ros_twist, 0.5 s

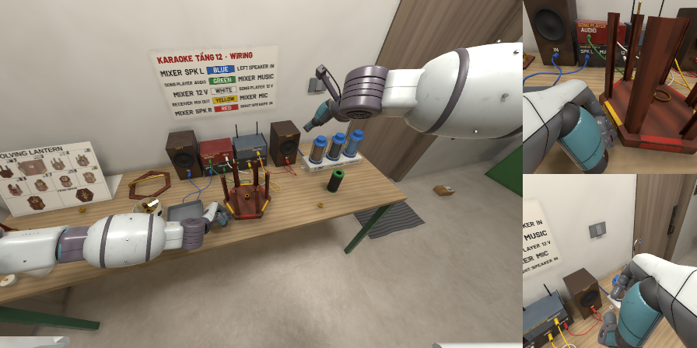R 675 -174 432, 36 44 -82, 77 -64 -1, 14, tips 24 34 133, 26 82 135, 8 54 93. L 562 151 16, 23 -51 -83, -91 -42 1, 0, tips 30 -55 100, 26 -58 153, 8 -54 93. Base. Head 0 45. Camera 124 0 741, 71 0 -71, 0 -100 0

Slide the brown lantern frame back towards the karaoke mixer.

right_twist: {linear: {x: 0.000, y: 0.000, z: 0.000}, angular: {x: 0.00, y: 0.00, z: 0.00}}
right_gripper: {position: 0.014}
right_thumb: {thumb_x: 0.000, thumb_y: 0.000, thumb_z: 0.000}
right_index: {index_x: 0.000, index_y: 0.000, index_z: 0.000}
right_middle: {middle_x: 0.000, middle_y: 0.000, middle_z: 0.000}
left_twist: {linear: {x: 0.035, y: -0.031, z: -0.002}, angular: {x: 0.00, y: 0.00, z: 0.00}}
left_gripper: {position: 0.000}
left_thumb: {thumb_x: 0.000, thumb_y: 0.000, thumb_z: 0.000}
left_index: {index_x: -0.001, index_y: -0.001, index_z: 0.002}
left_middle: {middle_x: 0.000, middle_y: 0.000, middle_z: 0.000}
cmd_vel: {linear: {x: 0.000, y: 0.000}, angular: {z: 0.000}}
head: {pan: 0.00, tilt: 0.00}
